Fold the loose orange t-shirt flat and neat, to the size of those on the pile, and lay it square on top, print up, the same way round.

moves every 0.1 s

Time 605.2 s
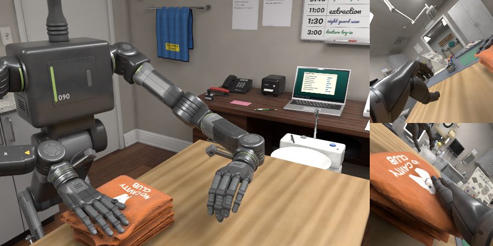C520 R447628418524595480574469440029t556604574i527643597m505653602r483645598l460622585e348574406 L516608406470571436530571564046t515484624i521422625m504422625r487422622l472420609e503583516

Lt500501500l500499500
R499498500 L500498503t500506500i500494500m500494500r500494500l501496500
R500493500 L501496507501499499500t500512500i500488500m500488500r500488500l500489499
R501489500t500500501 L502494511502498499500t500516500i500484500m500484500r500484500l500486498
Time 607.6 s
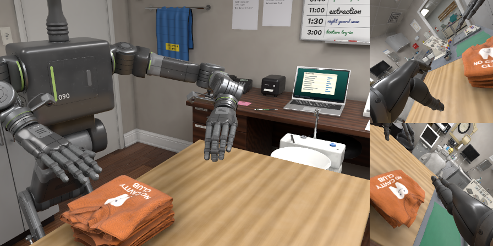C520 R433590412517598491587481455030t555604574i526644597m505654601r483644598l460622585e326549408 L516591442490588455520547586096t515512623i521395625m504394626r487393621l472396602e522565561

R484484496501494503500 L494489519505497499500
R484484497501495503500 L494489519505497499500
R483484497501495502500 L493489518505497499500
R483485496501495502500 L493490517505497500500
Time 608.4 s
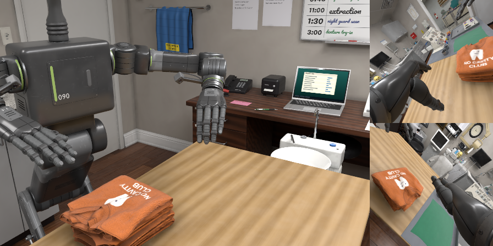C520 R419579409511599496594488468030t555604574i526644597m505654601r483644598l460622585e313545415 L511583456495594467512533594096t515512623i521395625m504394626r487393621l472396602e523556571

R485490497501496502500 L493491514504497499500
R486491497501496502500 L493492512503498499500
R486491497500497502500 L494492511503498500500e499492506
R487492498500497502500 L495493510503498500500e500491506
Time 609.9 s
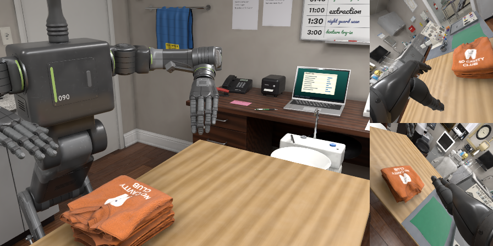C520 R410574407508600499597492475030t555604574i526644597m505654601r483644598l460622585e307545420 L507579463498597474507526596096t515512623i521395625m504394626r487393621l472396602e523551575

hold
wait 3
Rt503498501i500498502
Rt519481511i498490510m500496504r500498502
Rt521452530i497482517m499482515r502489510l502497503
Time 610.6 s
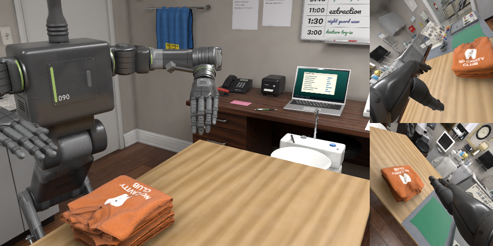C520 R410574407508600498597492475034t566595580i525638603m505651605r483643599l460622586e307545420 L507579464498597474507526596096t515512623i521395625m504394626r487393621l472396602e523551575

Rt501424544i496473521m499467521r503483514l505492509
Rt457409540i496473517m499459517r504468520l510483516
Rt445427522m500470508l509486513
Ri499489505r502482508
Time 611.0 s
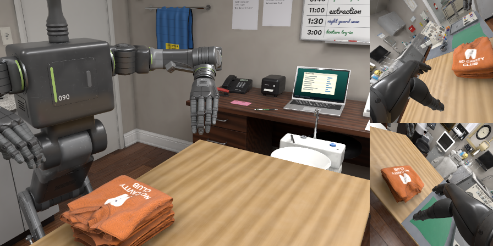C520 R410574407508600498597492475094t531500626i521609623m504608625r487612620l470607600e307545420 L507579464498597474507526596096t515512623i521395625m504394626r487393621l472396602e523551575

Rt481480497r501492503l503496503
R501499500t493492498
Rt493497499
hold
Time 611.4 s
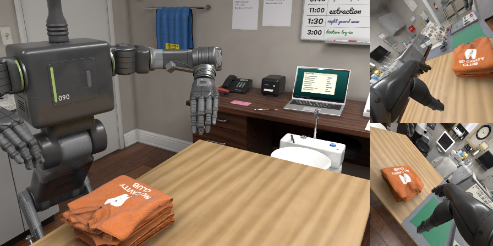C520 R410574407508600498597492475096t518488623i521606624m504607625r487607622l472604602e307545420 L507579464498597474507526596096t515512623i521395625m504394626r487393621l472396602e523551575

Rt496500500
hold
hold
hold
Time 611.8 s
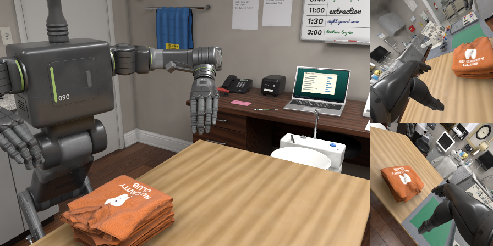C520 R410574407508600498597492475096t515488623i521606624m504607625r487607622l472604602e307545420 L507579464498597474507526596096t515512623i521395625m504394626r487393621l472396602e523551575

hold
hold
hold
hold
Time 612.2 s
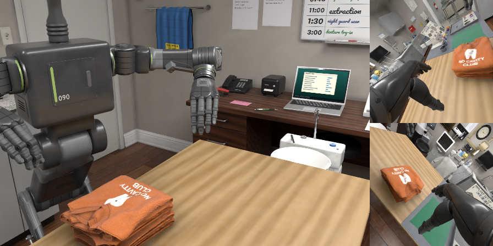C520 R410574407508600498597492475096t515488623i521606624m504607625r487607622l472604602e307545420 L507579464498597474507526596096t515512623i521395625m504394626r487393621l472396602e523551575

done
